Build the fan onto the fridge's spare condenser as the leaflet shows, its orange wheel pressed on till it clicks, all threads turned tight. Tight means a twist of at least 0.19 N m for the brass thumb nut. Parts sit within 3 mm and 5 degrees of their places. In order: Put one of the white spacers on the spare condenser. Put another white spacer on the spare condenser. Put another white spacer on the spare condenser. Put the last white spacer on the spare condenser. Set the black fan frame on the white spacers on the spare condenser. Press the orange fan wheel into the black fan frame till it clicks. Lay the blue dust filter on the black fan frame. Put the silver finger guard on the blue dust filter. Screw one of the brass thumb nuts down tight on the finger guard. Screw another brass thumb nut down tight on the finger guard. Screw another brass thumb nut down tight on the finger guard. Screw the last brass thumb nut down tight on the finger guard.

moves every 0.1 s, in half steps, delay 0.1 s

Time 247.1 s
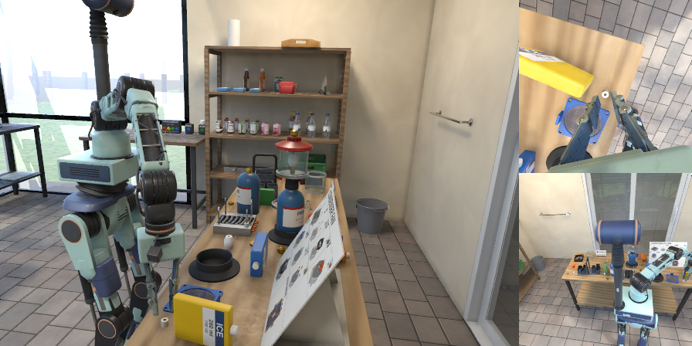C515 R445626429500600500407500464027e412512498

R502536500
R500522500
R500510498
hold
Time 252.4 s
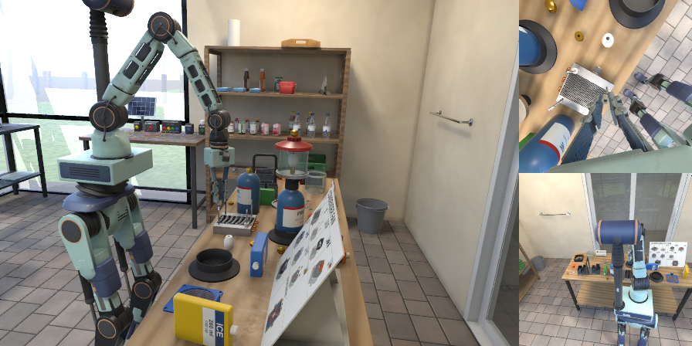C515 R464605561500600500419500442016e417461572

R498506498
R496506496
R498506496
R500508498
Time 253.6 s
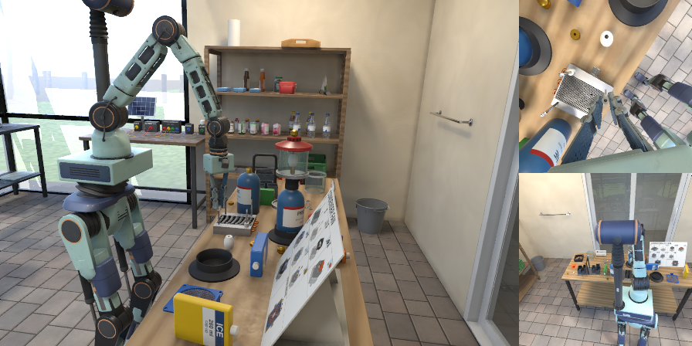C515 R463610560500600500419500442016e421464571

R500512500
R500500500
hold
hold
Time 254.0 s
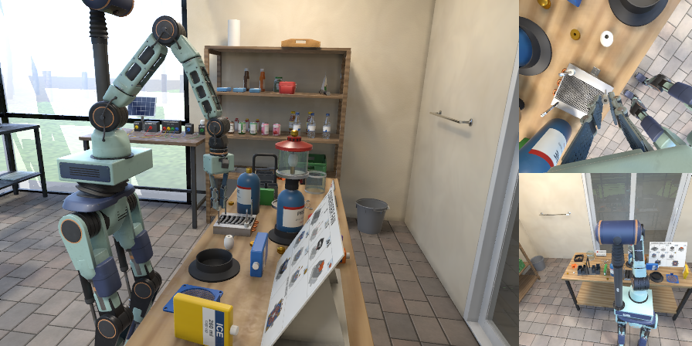C515 R463610560500600500419500442016e421464571

hold
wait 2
R502502500
R504504500
R504504502
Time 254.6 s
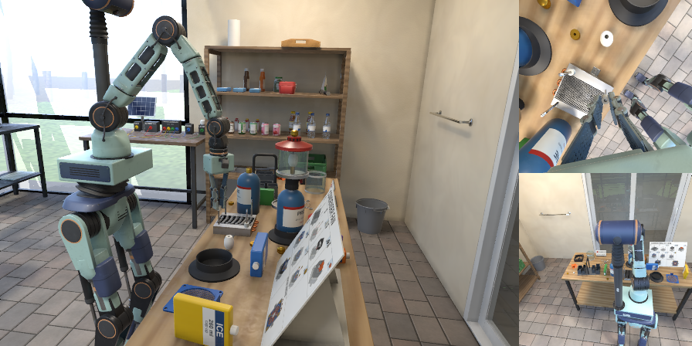C515 R463610560500600500419500442016e421464571

R502504504
R500504504
R498504504
R496504502
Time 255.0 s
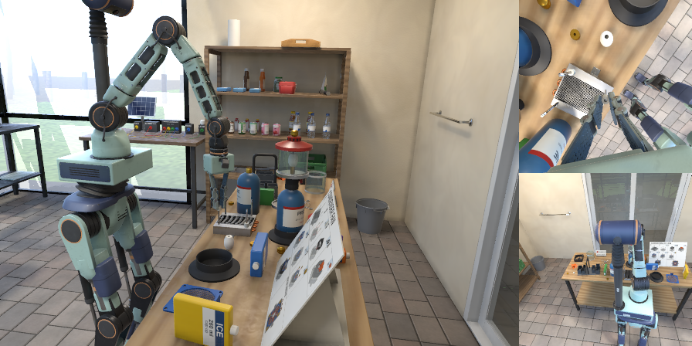C515 R463610560500600500419500442016e421464571

R496504498
R500504498
R502504498
hold
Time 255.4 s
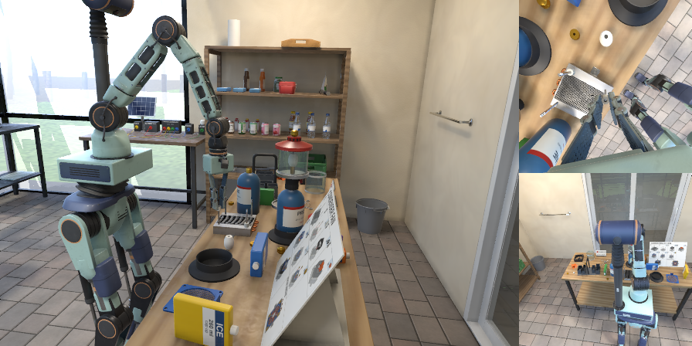C515 R463611560500600500419500442016e421464571

R504500502
R502502502
R500502502
hold
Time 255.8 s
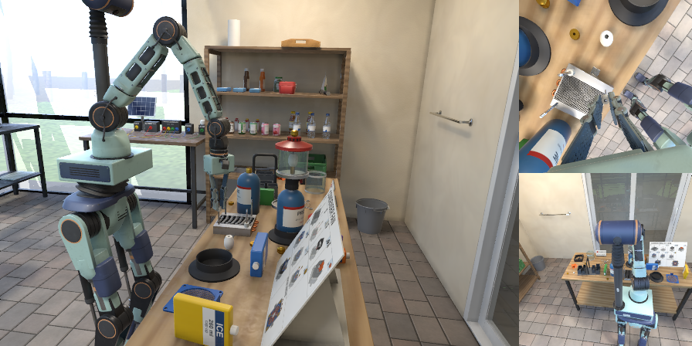C515 R463611560500600500419500442016e421464571

hold
hold
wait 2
R500512500
R500524500
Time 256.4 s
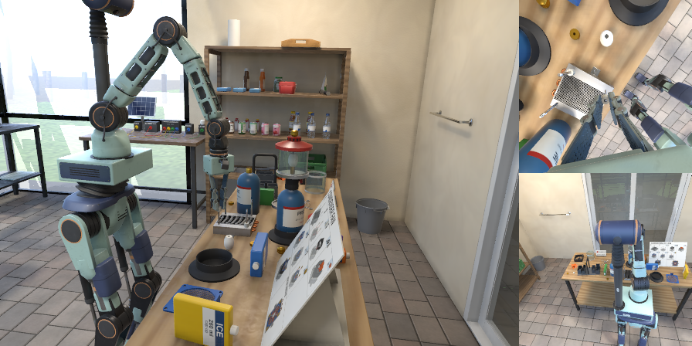C515 R463611560500600500419500442016e421464571

R500538500
R502544500
R500544502
R500536502
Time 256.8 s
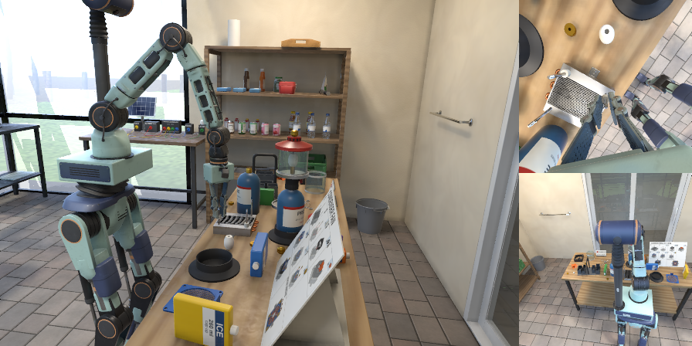C515 R463620560500600500419500442016e427469569

R502522500
R502514500500500500510
hold
hold
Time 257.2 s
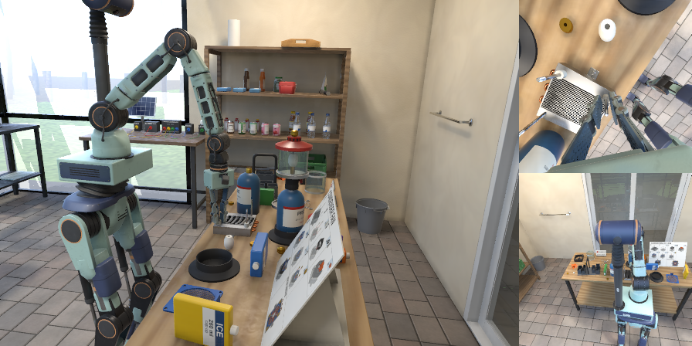C515 R463625560500600500419500442022e431473569

hold
hold
hold
R500488500
R498474500
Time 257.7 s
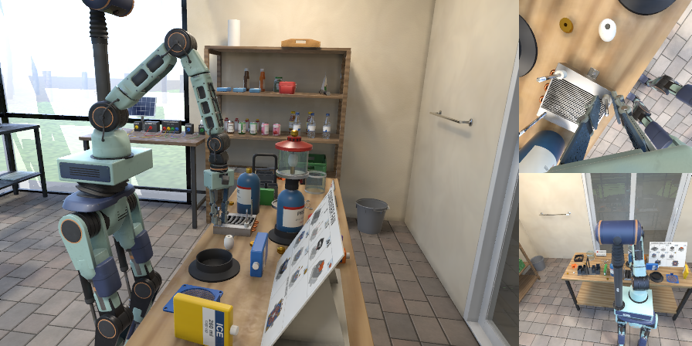C515 R463624560500600500419500442026e431473569

R498452500
R498432500
R500422500
R500428500
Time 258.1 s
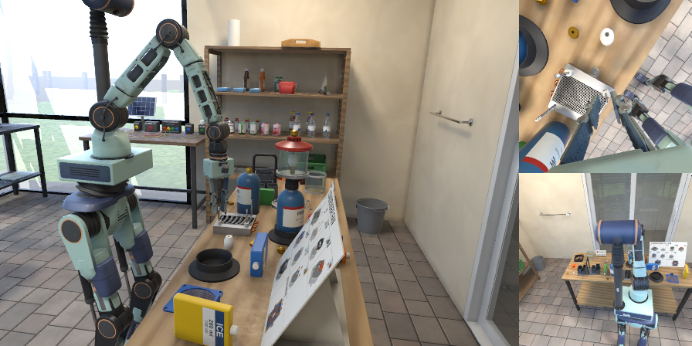C515 R463612560501600500419501442026e424466570

R500446500
R500466500
R500486500
hold
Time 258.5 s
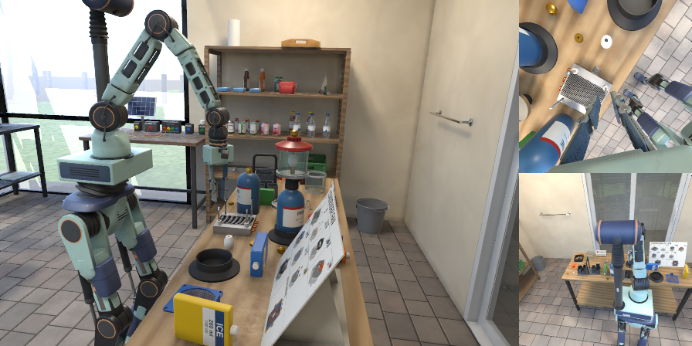C515 R463602560501600500419501442026e415459572

R500500500
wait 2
B500502495
B499506485
B498511474
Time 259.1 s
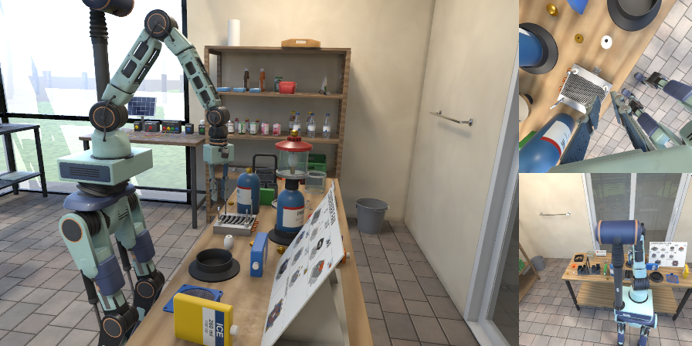C515 R463601560500600500418500442026e414459572

B497516463
B497520454
B497524445
B497527437
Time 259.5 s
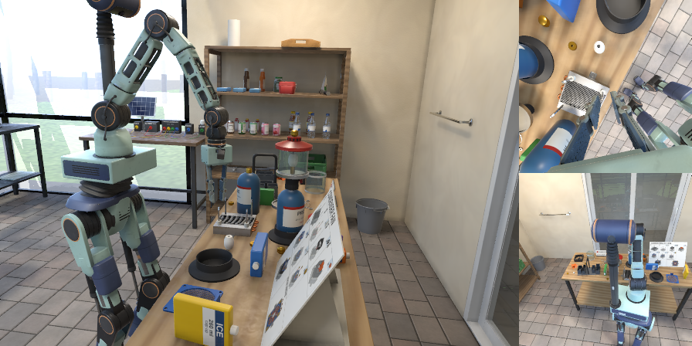C515 R461602555500600500413500451026e414459572

B497529432
B496531427
B496533424
B496534421
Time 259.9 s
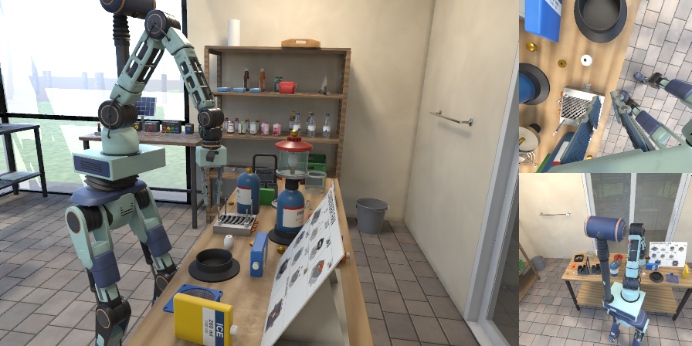C515 R458602547500600500405500470026e415459573

B497534422
B497533422
B497532424
B496530430
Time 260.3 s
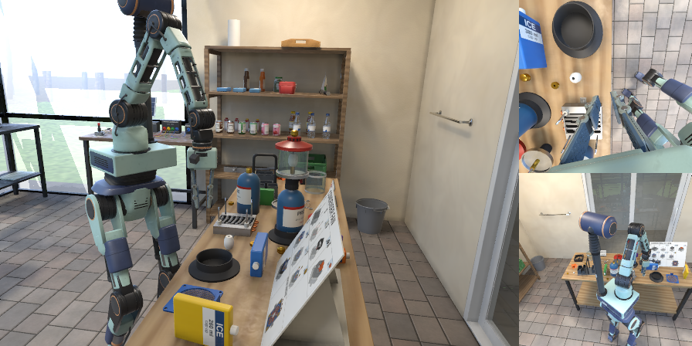C515 R451602538500600500400500493026e416459574

B496528435
B497524442
B498521449
B498518459
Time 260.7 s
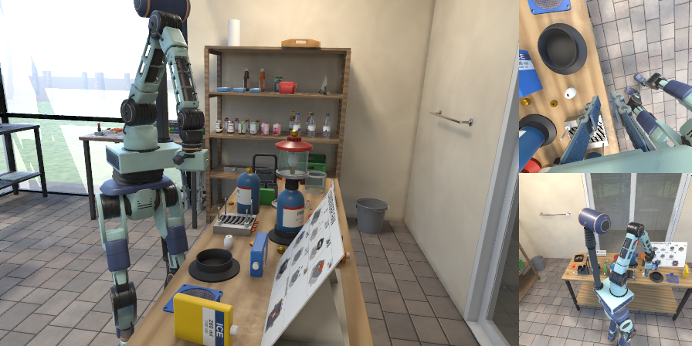C515 R444601533500600500401500513026e417459575

B498514469
B498509480
B499504490
B497502497
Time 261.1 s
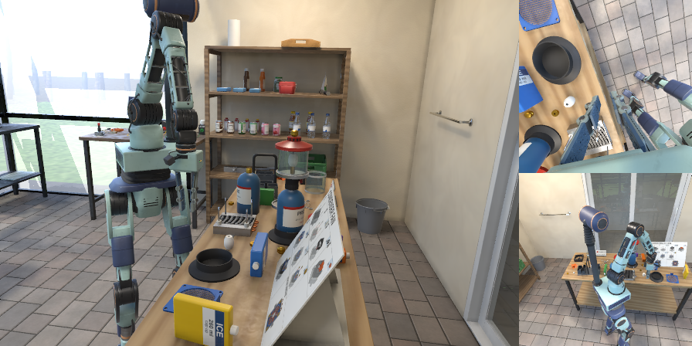C515 R440602530500600500403500523026e417459575

B492505499
B484510497
B476516495
B469521493
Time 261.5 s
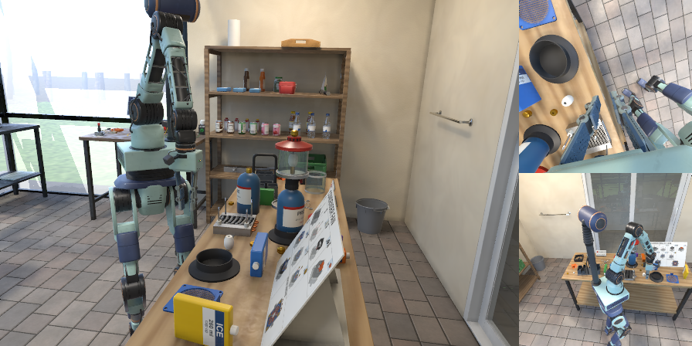C515 R440602533500600500403500524026e417459579

B463525492
B457529491
B453532490
B449535489
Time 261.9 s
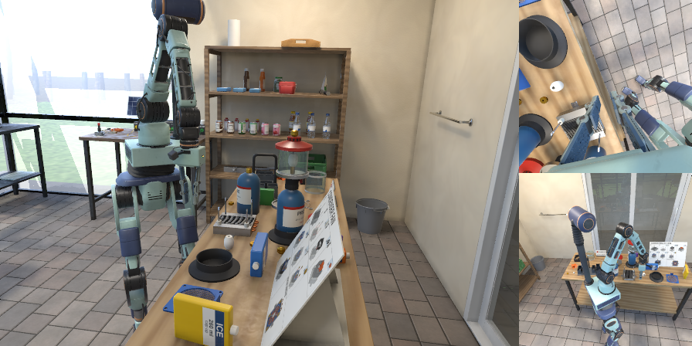C515 R440602551500600500404500526026e419459596

B447536488
B446536488
B445537488
B445537489
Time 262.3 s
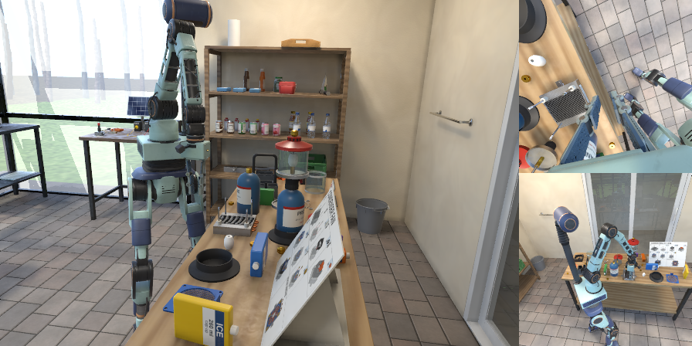C515 R441602576500600500405500530026e421459623

B447536489
B449534489
B453531490
B459528491
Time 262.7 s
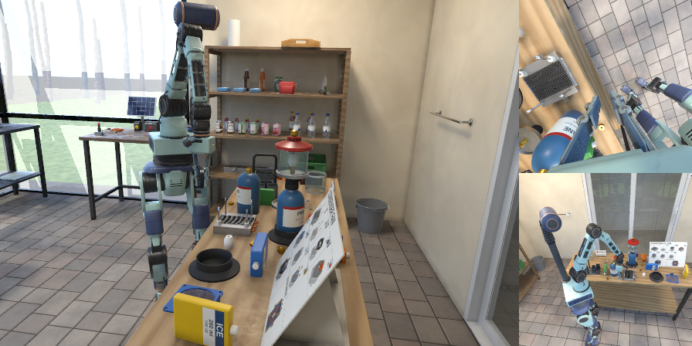C515 R443602603500600499406500533026e425459650

B464525492
B470521493
B477515495
B484510497
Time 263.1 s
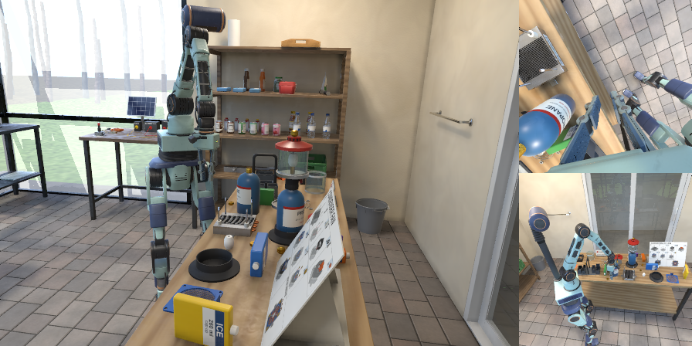C515 R445601621500600499406500535026e428459668

B492505499
hold
hold
hold
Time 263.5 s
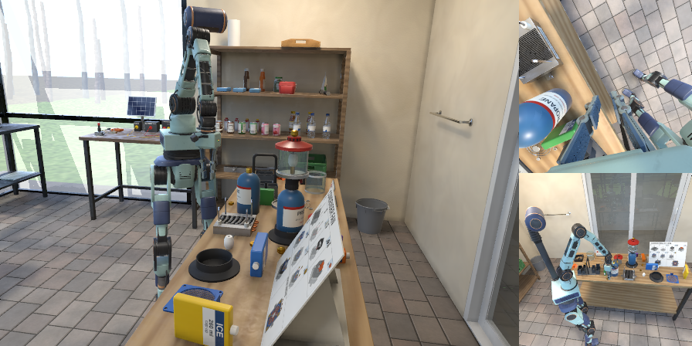C515 R446602626500600499407500536026e429459673

hold
hold
R502488500500498500500
R510476504500494500503
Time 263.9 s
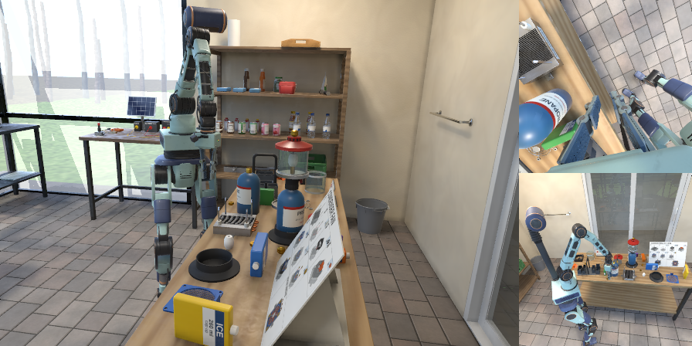C515 R445601626500600500407500536026e429459673

R534476516500478500500
R560488530500460500500
R582498538500448500500
R590504542500442500500
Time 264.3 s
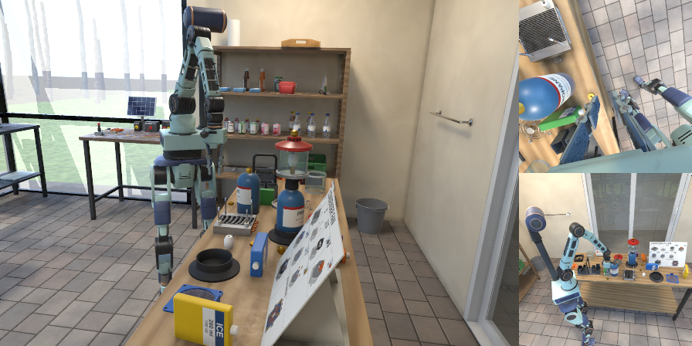C515 R455597630500600499401500515029e429457677

R594508544500438500500
R594508544500440500500
R594506544500440500500
R594506544502438500500
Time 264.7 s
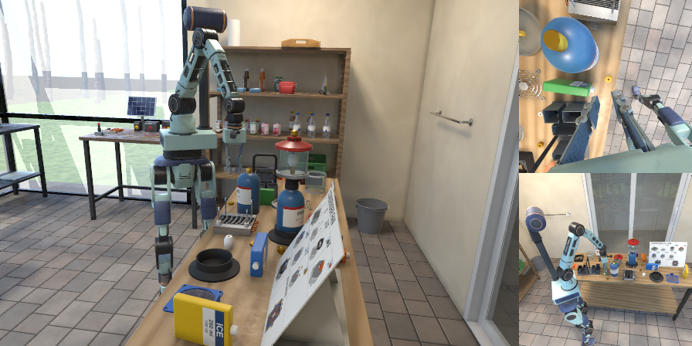C515 R475599640500600499405500470029e436459679

R594506544502438500500
R592508542500440498500
R592508542500440498500
R594506544500440500500
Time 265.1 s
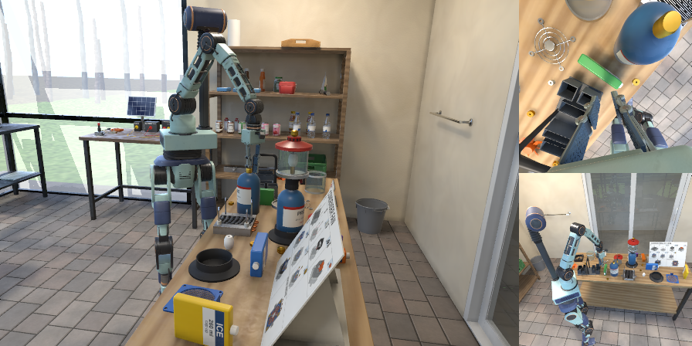C515 R496600649500600500429500429029e445464679

R592506544500440500500
R592508544500440498500
R592508542500440498500
R592510542500442500500
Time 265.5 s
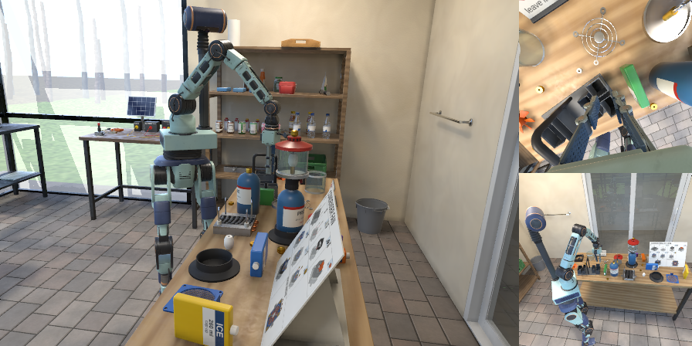C515 R516602659500600500468500405029e454470679

R584528540500446500500
R570550534500454498500
R548568522502468498500
R524574510500484498500
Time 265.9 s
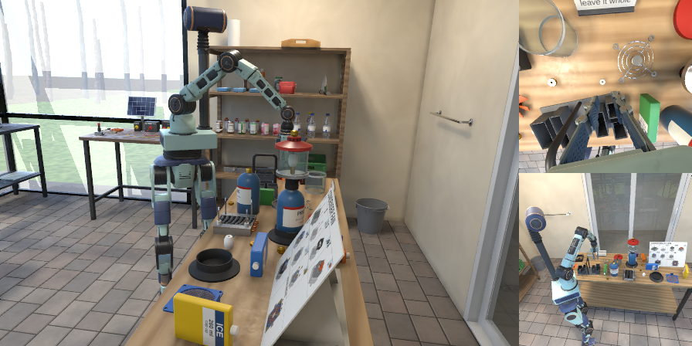C515 R533610667499600500506500400029e465482678

R510560504500494498500
R504540502500498498500
R500518498
R498506498
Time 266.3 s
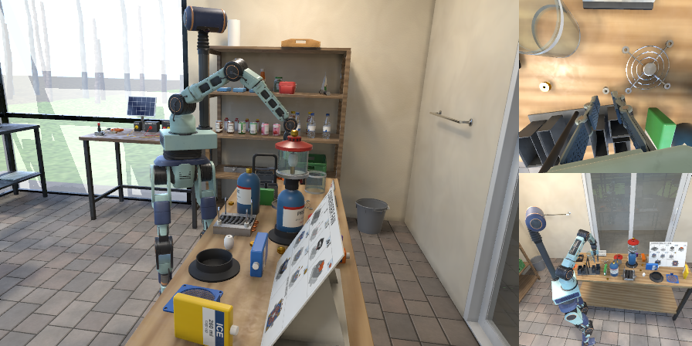C515 R535621668500600500511500401029e471491677

hold
hold
R500500500
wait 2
R504514500
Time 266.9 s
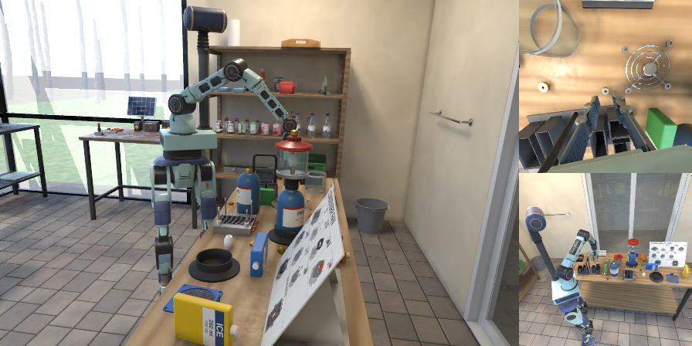C515 R535621668500600500511500401029e471491677

R506530500
R506544500
R504546498
R502538500
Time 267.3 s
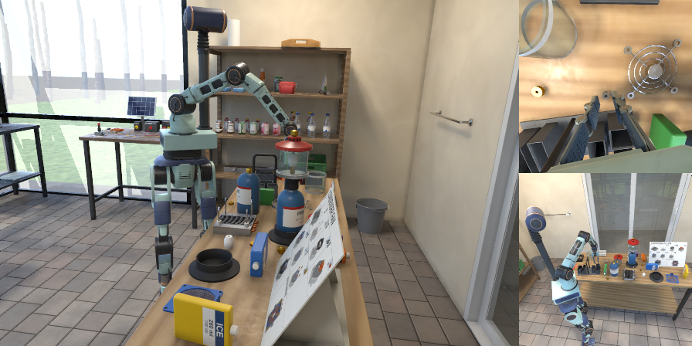C515 R536628668500600500511500401029e474496676

R502522500
hold
hold
hold
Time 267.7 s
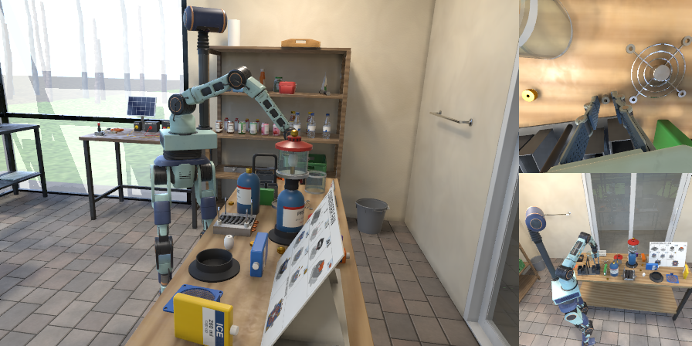C515 R536633668500600500511500401029e475500676

R500500500500500500481
hold
hold
hold
hold
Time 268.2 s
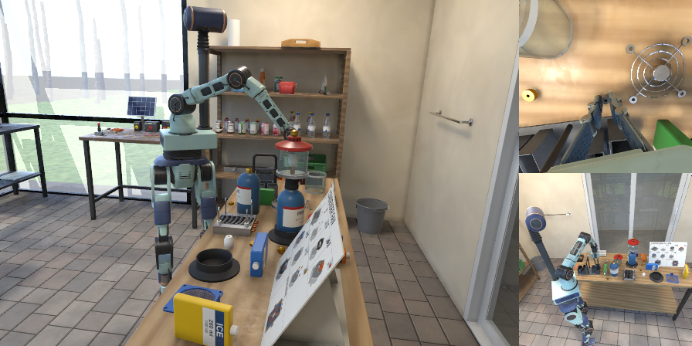C515 R536633668500600500511500401016e475500676

hold
R500500502500500500494
hold
R500500500
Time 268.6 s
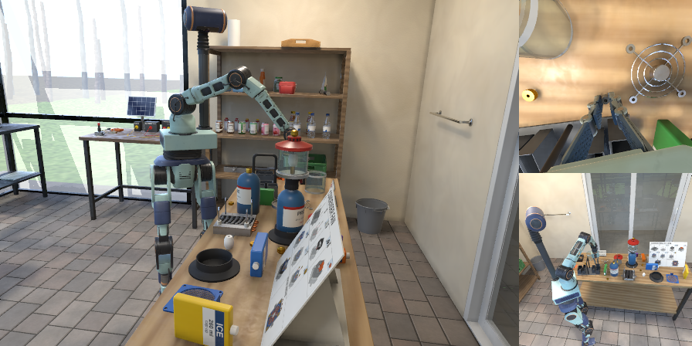C515 R536633668500600500511500401016e475500676

hold
hold
hold
hold
R500486500
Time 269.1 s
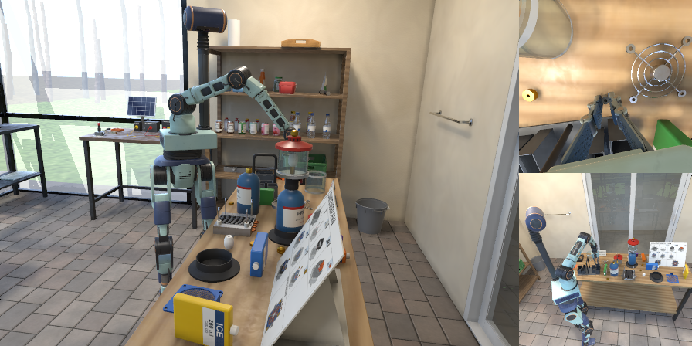C515 R536633668500600500511500401016e475500676

R498468498
R496442494500502500500
R494418486500504500500
R490404476500506500500
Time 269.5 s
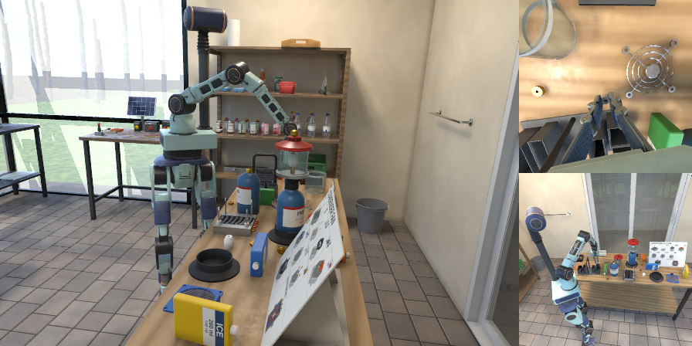C515 R536623667501600500510500401016e473495676

R484404466500508502500
R474414452502514502500
R468424436502518502500
R460442422500520500500
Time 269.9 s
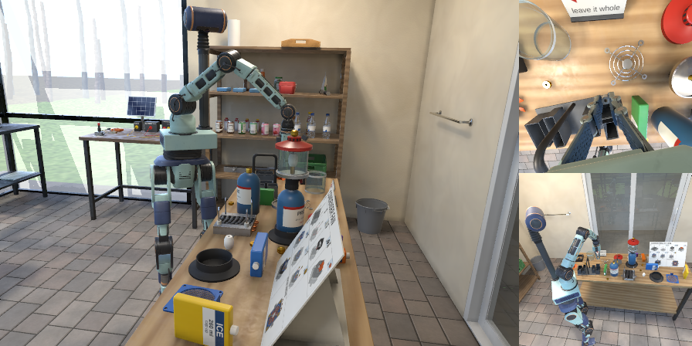C515 R531603658500600500502500400016e464482675

R458456414500522500500
R454460410500524500500
R454460408500524502500
R456462410500524502500
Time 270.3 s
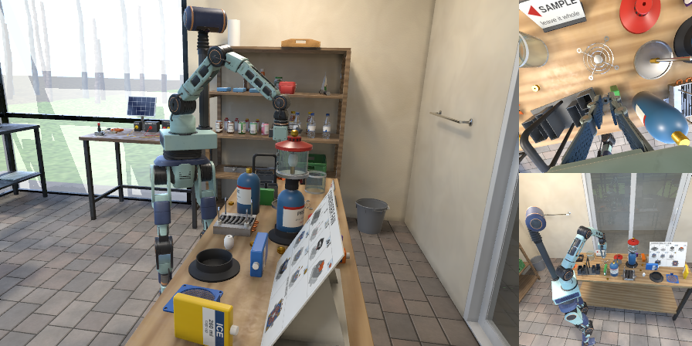C515 R522593639501600500485500401016e455477670

R456464410500524500500
R454464408498524500500
R452470406498524500500
R452482404500526502500
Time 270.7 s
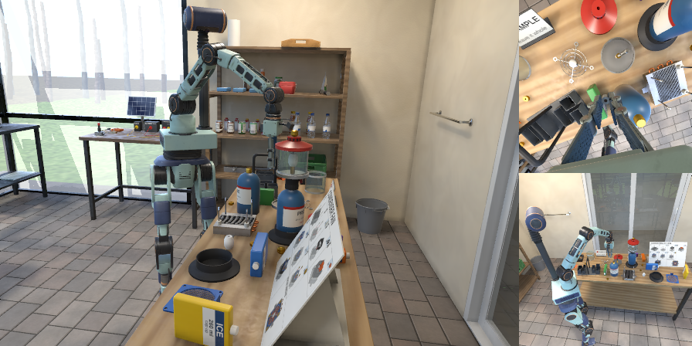C515 R512585619500600500467500406016e448475665

R452494404500526500500
R452502404498526500500
R452508406498524500500
R460534418500520500500
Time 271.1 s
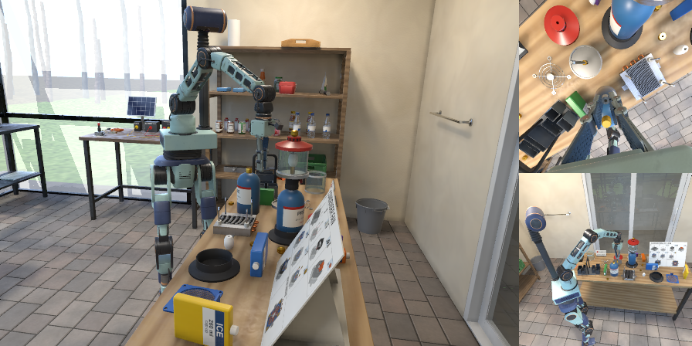C515 R502584598500600500449500414016e444480657

R468564434500518500500
R474578446498514500500
R480576458498510500500
R488560476498506500500
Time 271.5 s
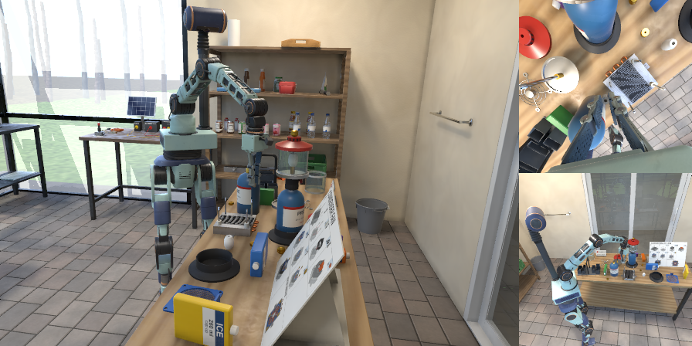C515 R495597584500600501439501421016e444491647

R494542490498504500500
R500520498
hold
R500502500
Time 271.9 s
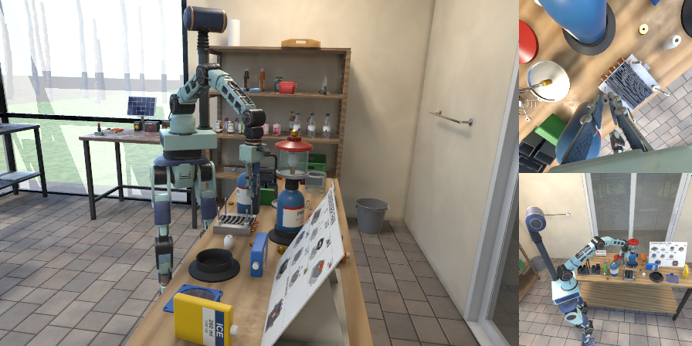C515 R494605582500600500437500422016e445497644

hold
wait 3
R500502500
R500506498
R500510498
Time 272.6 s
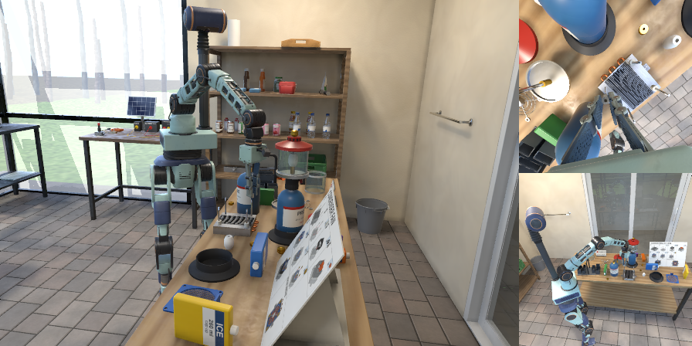C515 R494605582500600500437500422016e445497644

R500510500
R500510500
R502510500
R502510500
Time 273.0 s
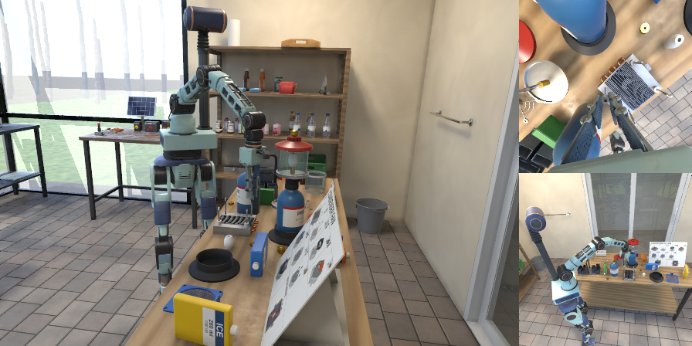C515 R494607582500600500437500422016e445499644

R500514500
R500514500
R500512500
R500512500
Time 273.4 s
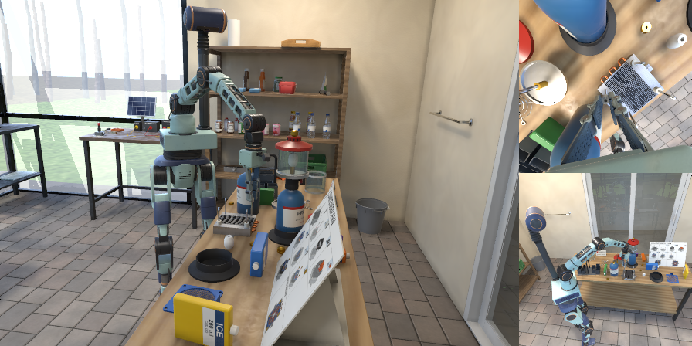C515 R494610582500600500437500422016e445500643

R500510500
R500512500
hold
R500502500
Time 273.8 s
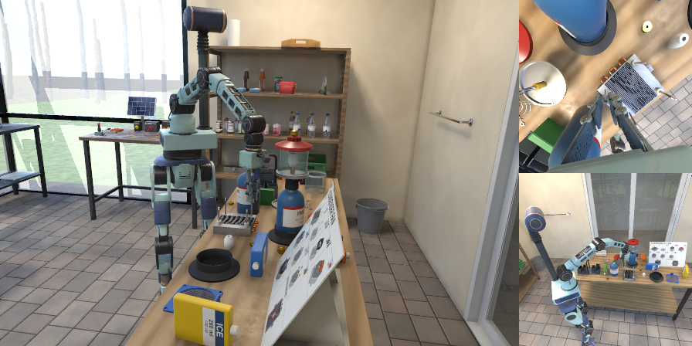C515 R494610582500600500437500422016e446501643

hold
hold
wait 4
R502504500
hold
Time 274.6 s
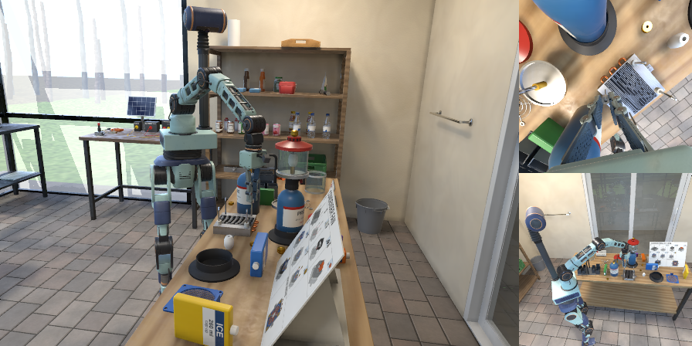C515 R494610582500600500437500422016e446501643

R500506502
hold
R496506502
R496506500
